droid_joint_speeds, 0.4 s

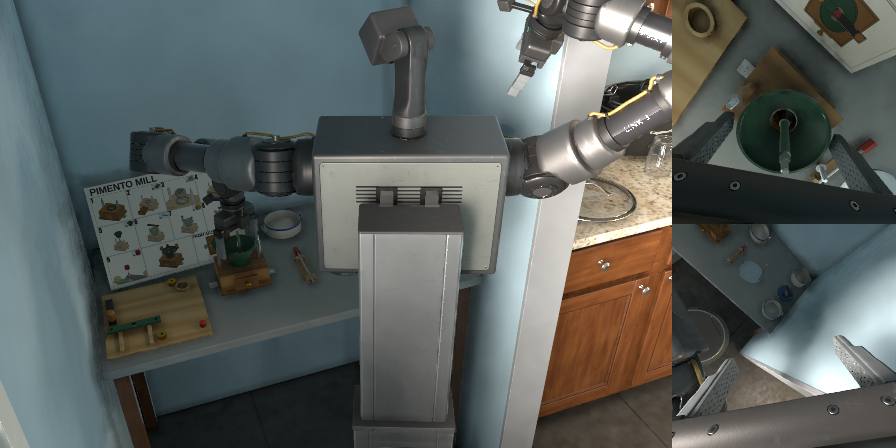R joints 32 138 50 135 -43 62 118, 217 -226 714, 52 20 -83, 85 -22 48, 110. L joints 73 63 -100 102 -67 -12 -1, 424 452 121, 0 0 -100, 79 -61 0, 110. Torso joints 899. Base. Camera -1101 55 1201, 83 6 -55, 6 -100 -3

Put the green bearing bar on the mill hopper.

[0.01, 0.00, 0.00, 0.00, 0.00, 0.01, 0.00, 0.00, 0.32, 0.27, 0.11, 0.35, -0.38, 0.16, 0.29, 0.00, 0.000, 0.000, 0.000, 0.000]
